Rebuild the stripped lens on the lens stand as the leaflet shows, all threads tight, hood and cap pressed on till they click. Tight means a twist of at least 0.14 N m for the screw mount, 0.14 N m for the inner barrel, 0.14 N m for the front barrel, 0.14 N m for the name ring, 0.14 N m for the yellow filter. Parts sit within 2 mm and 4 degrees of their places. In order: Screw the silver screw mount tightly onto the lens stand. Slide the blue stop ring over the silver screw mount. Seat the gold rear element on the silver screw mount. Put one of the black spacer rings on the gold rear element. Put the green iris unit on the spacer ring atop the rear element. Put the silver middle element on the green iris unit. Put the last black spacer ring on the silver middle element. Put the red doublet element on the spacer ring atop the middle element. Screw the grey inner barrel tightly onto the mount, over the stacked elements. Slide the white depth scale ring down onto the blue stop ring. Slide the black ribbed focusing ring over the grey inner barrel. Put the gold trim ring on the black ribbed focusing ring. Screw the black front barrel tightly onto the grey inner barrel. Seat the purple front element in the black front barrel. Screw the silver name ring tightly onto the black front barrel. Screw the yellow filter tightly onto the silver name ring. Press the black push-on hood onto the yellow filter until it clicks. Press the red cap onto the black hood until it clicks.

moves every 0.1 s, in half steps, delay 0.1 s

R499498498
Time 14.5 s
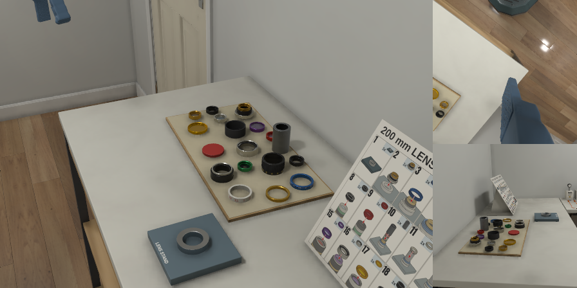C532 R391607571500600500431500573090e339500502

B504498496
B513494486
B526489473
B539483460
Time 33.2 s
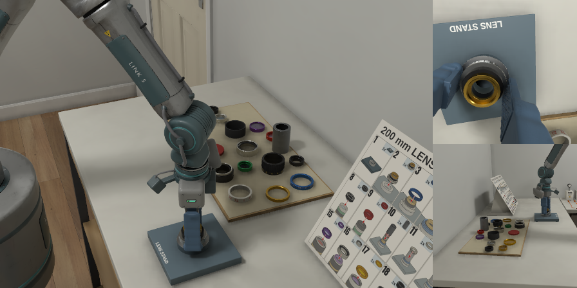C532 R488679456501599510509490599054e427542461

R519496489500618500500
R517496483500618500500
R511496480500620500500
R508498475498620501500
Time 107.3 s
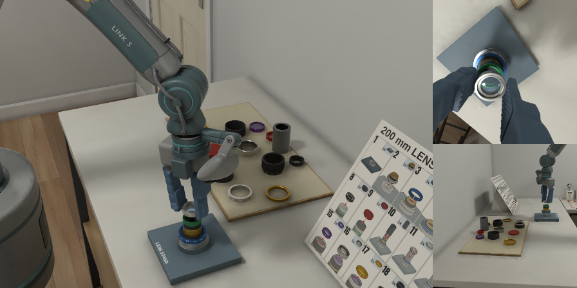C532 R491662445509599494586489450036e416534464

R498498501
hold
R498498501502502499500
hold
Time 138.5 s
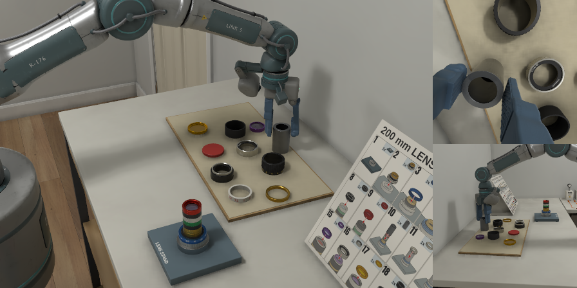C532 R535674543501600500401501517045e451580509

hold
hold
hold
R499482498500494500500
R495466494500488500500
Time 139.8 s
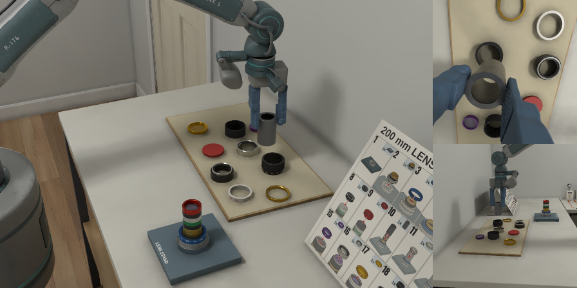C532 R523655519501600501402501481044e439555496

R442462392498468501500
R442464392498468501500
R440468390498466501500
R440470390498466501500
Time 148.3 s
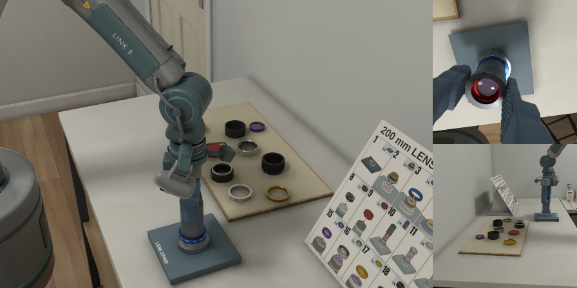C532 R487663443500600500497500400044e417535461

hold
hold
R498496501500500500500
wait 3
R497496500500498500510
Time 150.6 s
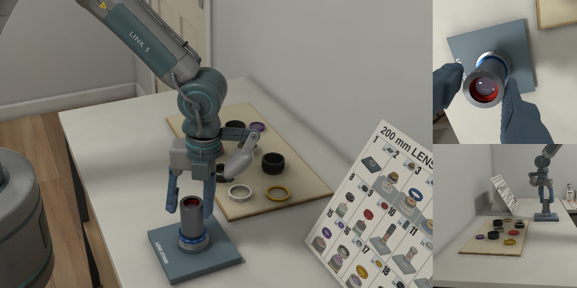C532 R493663449499600499600501500053e421538463

R488496523502382499500
R484498521502382499500
R480498520502382499500
R476498515500382500500
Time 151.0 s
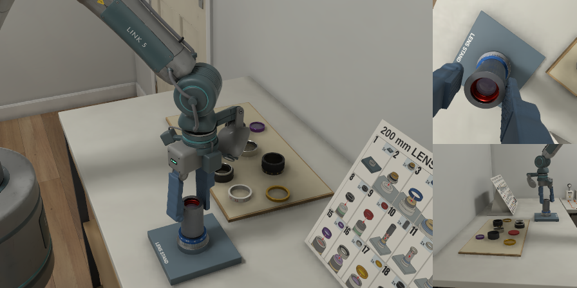C532 R491663453500600500568500573053e420537465

R475496511500380500500
R473496505500380500500
R473496499502382499500
R472498495501382502500
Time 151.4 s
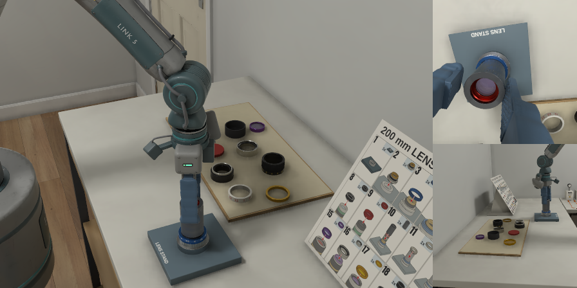C532 R486663455501600499491501600053e417534466

R477498491501382502500
R478498487500386500500
R484496485500398500500
R488496486500416500496
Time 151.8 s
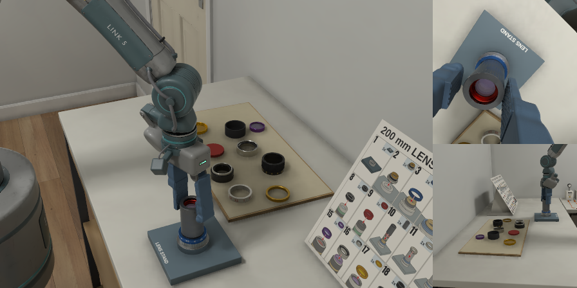C532 R482663452501600500422500563053e414533465

R495498491500444500500
R498498494500468500478
R499498496500486500500
hold
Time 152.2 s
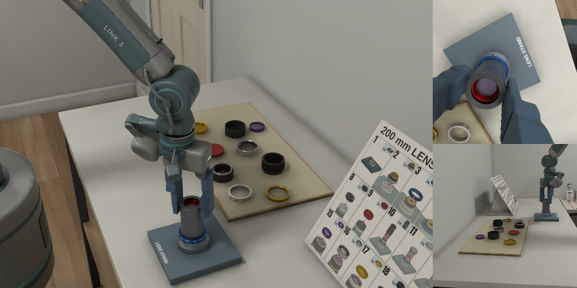C532 R482663451500600500405500531045e414533464

hold
hold
hold
R498498504500526500500
R502498509500554500500
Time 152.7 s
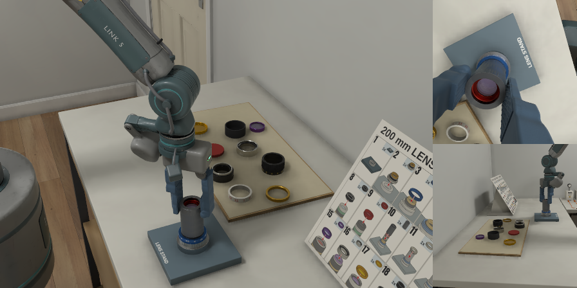C532 R482663451500600501405500531044e414533464

R506498513498588501500
R510498515498610501500
R517498514500624500500
R519498510500628500500
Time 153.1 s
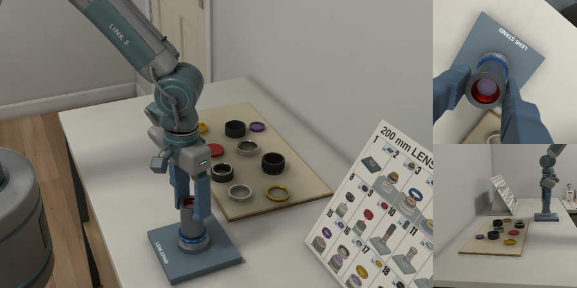C532 R484663453500600499442500581044e415533465

R522498505502628499500
R521498500500626497500
R520498493499626498500
R519498489499628498500
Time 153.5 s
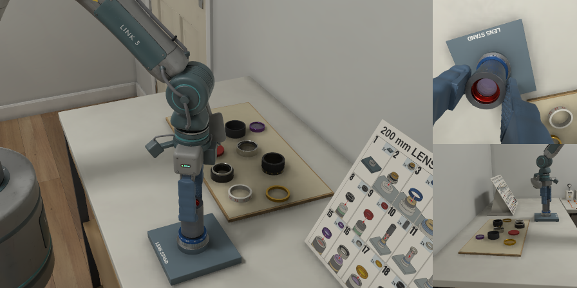C532 R488663454500600500525500597044e418535466

R515498484499628498500
R511498480497628500500
R509498477497628500500
R502498475497626500500
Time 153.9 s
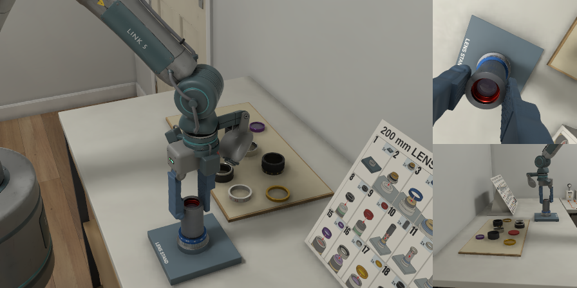C532 R492663451500600501591500542044e420537464

R496498474496626501500
R492498475497626503500
R488498476497626503500
R482498479497626503500
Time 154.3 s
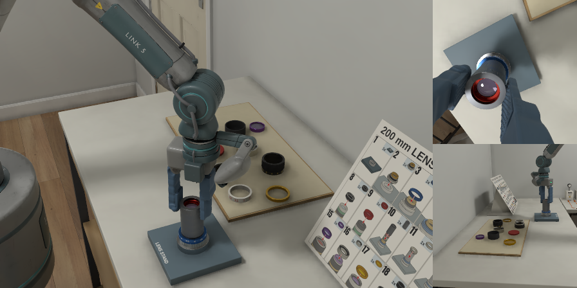C532 R492663447501600501591500458044e420537462

R477498483498626504500
R474498488500624503500
R478498493500602503500
R482498497500576503500
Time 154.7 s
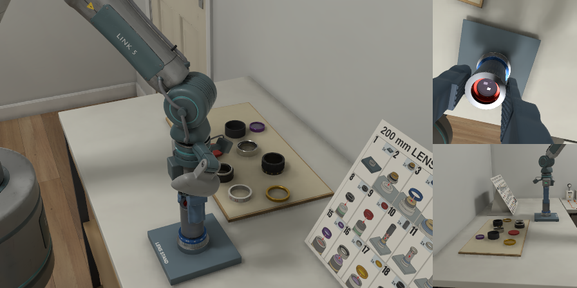C532 R489663444501600500528500404044e418536461

R487498500500542503500
hold
hold
hold
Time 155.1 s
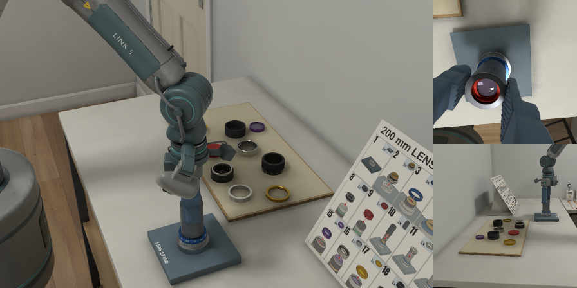C532 R487663443500600500503500400044e418536461

R496498501501500502510
R496498501501500502509
hold
hold
R500496500500496500500
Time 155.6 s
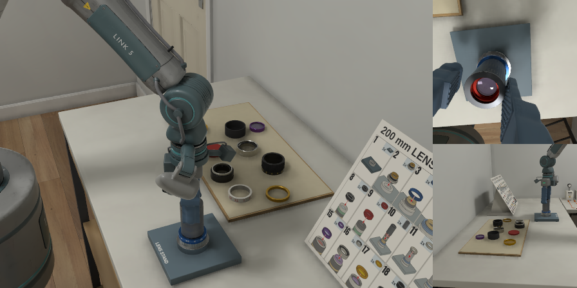C532 R487663443500600500503500400054e418536461

R500496497500490500500
R503498497500470500500
R508498501500446500500
R515498505500420500500
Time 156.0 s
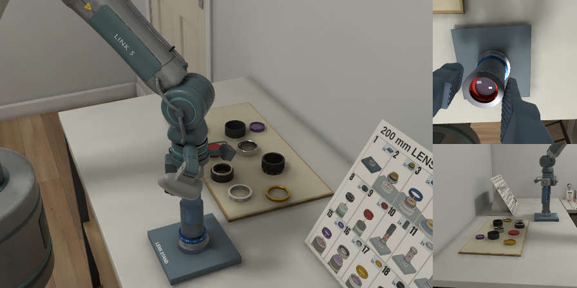C532 R488663443500600500512500401053e418536460

R518498511500400500500
R516498515502388499500
R514496517500384497500
R510496521500384497500
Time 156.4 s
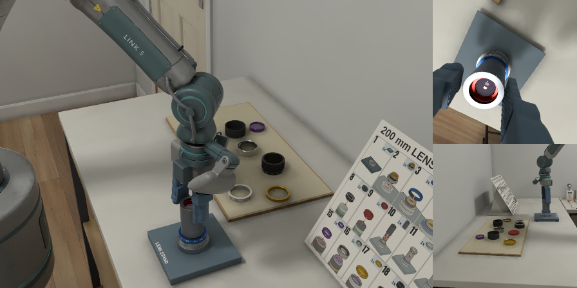C532 R491663445499600500569501428053e421538461

R505496525502384499500
R501498526500382500500
R497498524500382500500
R491498523502384499500
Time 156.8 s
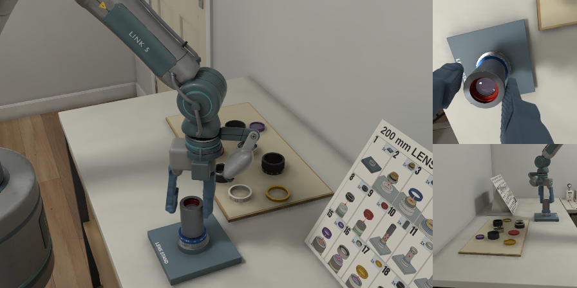C532 R493663449500600500600500501053e421538463

R485496523502384499500
R483496520502384499500
R479496518500384500500
R476498512500384500500
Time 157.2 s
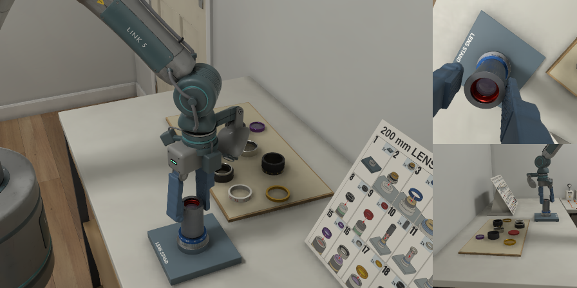C532 R491663453500600499568500573053e420536465

R474498509501382502500
R473496502503382500500
R475496498502384499500
R475498492502384499500
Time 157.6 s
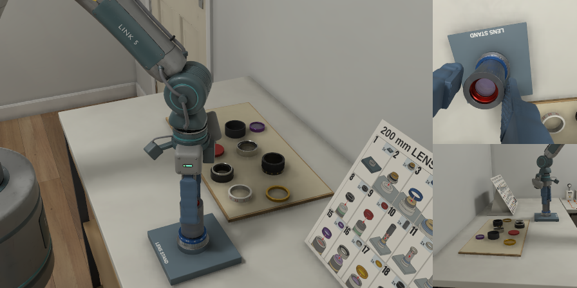C532 R487663455500600500493500600053e417534466

R475498490500384500500
R480498486500392500500
R484496485500404500500
R490498488500428500496
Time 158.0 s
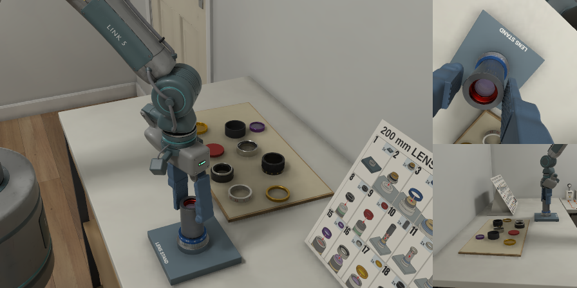C532 R482663453501600500424500565053e414533465

R496498493500454500500
R500498494498478501478
R500496497498492501500
hold
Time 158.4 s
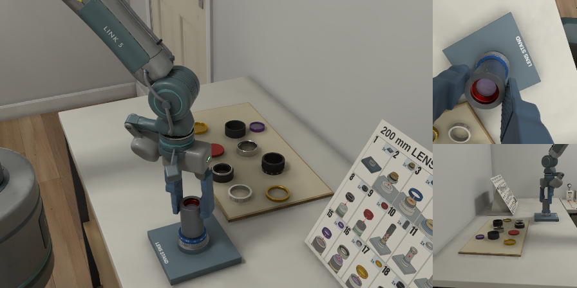C532 R482663451500600501405500533045e414533464

hold
hold
hold
R498498504500524500500
R502498509500552500500
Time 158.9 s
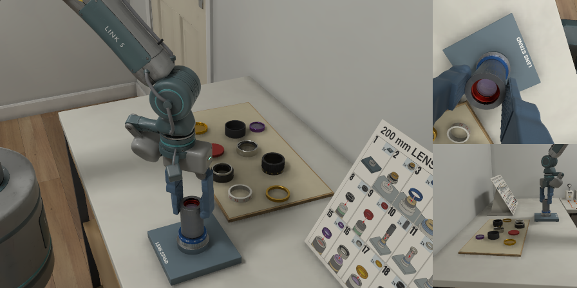C532 R482663451500600500405500533044e414533464

R506498513500586500500
R512498516500610500500
R517498514500624500500
R519498510500628500500
